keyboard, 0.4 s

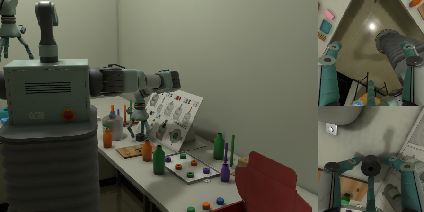R -97 657 1823, 0 100 0, 95 0 31, 59, tips 0 -38 146, 33 19 146, -33 18 146. L -657 214 1606, 0 100 0, 98 0 19, 142, tips 0 82 147, 71 -41 147, -71 -41 147. Base. Camera 687, 0 26 97, 100 -1 0

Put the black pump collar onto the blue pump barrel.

R> f3 x1 thumb 0 2 0 index -1 -1 0 middle 2 0 0
